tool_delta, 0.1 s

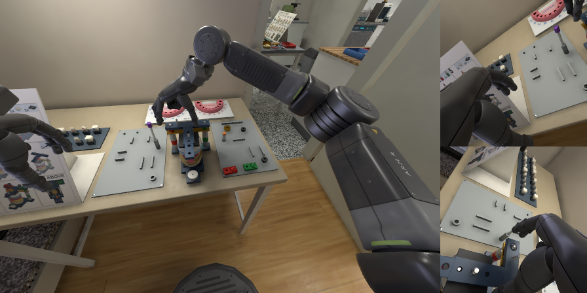R -117 275 360, -1 100 -3, -100 0 8, 94, tips 15 -7 124, 24 102 125, 6 102 125, -10 41 66, -21 39 59. L -303 234 164, 0 100 1, 36 1 -93, 74, tips 15 -2 124, 24 -91 126, 7 -92 125, -10 -40 66, -21 -39 59. Base. Camera 1247, 3 72 69, 100 -4 0

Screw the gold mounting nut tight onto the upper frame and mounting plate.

R489488471500500500476t500515500i500488500m500488500l500500500 L500500500500500500501t500500500i500500500m500500500r500500500l500500500 B500500500
